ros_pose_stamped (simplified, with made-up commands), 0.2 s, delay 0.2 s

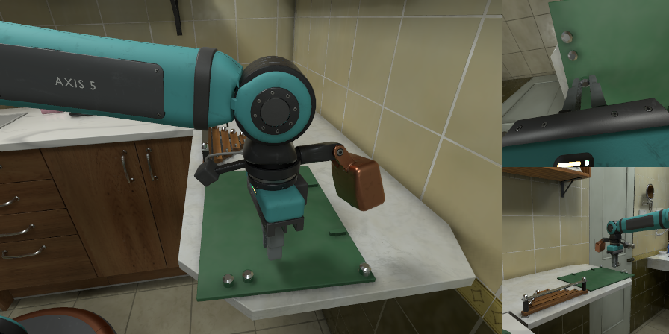R 600 -336 965, 1 0 -100, 31 95 0, 16. Camera 424 -580 1270, 44 75 -49, 85 -52 -3
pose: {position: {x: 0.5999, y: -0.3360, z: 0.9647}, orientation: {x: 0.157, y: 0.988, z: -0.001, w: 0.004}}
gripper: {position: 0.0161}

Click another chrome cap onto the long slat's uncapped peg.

pose: {position: {x: 0.6156, y: -0.2623, z: 1.0229}, orientation: {x: 0.169, y: 0.986, z: 0.002, w: 0.002}}
gripper: {position: 0.0001}
